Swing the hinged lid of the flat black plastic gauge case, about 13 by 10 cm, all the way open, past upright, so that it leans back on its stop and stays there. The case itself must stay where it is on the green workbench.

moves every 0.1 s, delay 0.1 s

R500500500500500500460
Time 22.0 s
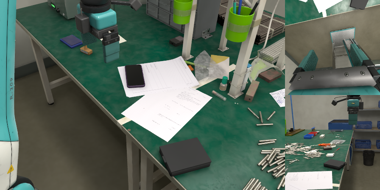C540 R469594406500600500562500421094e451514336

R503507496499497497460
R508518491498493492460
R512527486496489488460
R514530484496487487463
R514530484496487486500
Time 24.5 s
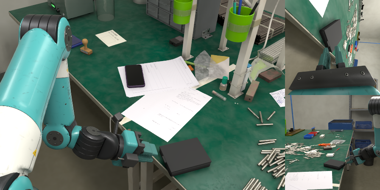C540 R505664380584548524547412511017e445574384

R505506501
R501501500500499499500
hold
hold
R505504501
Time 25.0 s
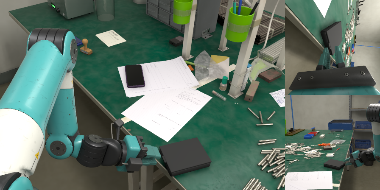C540 R506667380586544527542410514017e447582386

R512511503501500500500
R515515504
R513513504
R510509503
R508505502
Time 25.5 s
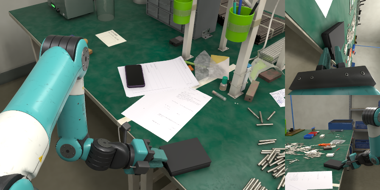C540 R512672382586544527542410513017e453587386

R504503501
R501501501
hold
R500500500500500500495
R500500500
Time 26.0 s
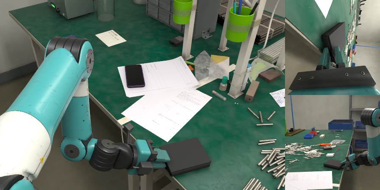C540 R513673382586544527542410513017e455588386

R500500500500500500496
R500499500500500500497
R500500500500500500497
hold
hold
R500499500499500502500
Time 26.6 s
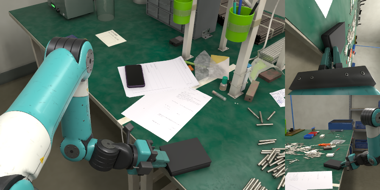C540 R514673382586544527542410513009e455588386

R500499500498500506500
R499497500498500508500
R499496500498500507500
R499493500498500505500
R500491499498499505500
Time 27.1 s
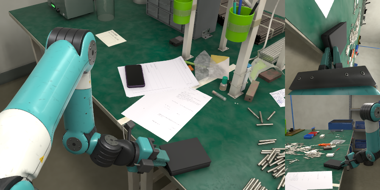C540 R513672382582551526549414515009e458580384

R501487500498500505500
R503484501498500505500
R503486501499500504500
R501493500
R500498500500500501497
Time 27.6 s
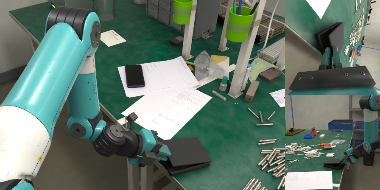C540 R514666382578558525555418518008e462567380

hold
R500500500
hold
hold
R501499500500500501507
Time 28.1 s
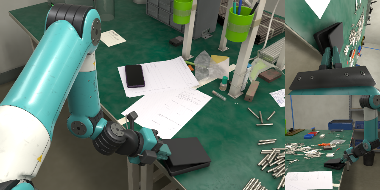C540 R514665382577558525556419518007e462566380

R504489501
R508478503499500502500
R513469505499500504500
R520465506498500505500
R528464509498499505500
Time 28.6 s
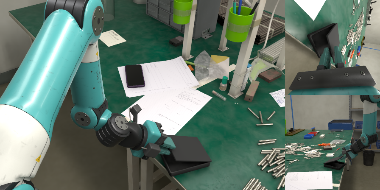C540 R517658383576561524558421519014e465556375

R535468512498500505500
R541473514499500505500
R543479515498500506500
R544487515498499505500
R541494514498499505500
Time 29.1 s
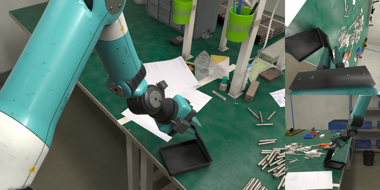C540 R535643389570568522565427521014e477539358

R535500511499500504500
R530502510499500503500
R522504508499500502500
R516505506500500502500
R510504503500500502500
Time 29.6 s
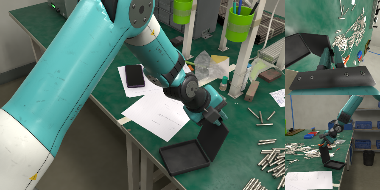C540 R552642395565573521569432523014e487542355

R506502502
R503501501
hold
hold
hold
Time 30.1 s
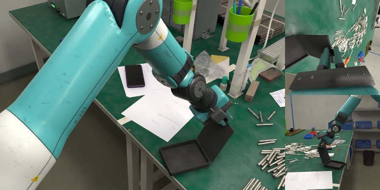C540 R556643396564574521571433523014e489544354

R492491497500500500536
R482482494500500500540
R467477489500500500540
R456480486500500500540
R455482485500500500532
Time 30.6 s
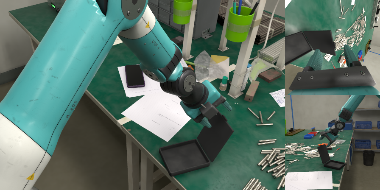C540 R546636393564574521571433523072e484538352

R461485487
R477492491
hold
hold
R500500501
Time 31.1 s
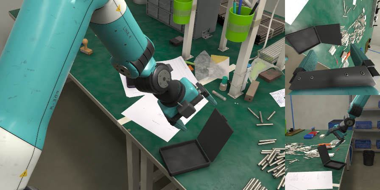C540 R533631388564574521571433523094e474529349

hold
hold
hold
hold
hold
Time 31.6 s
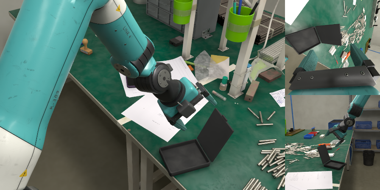C540 R533631388563574521571433523094e474529349

hold
hold
hold
hold
hold
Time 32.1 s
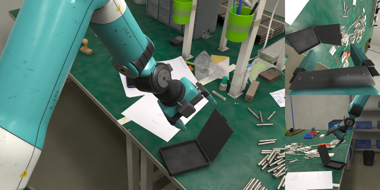C540 R533631388563574521571433523094e474529349

done
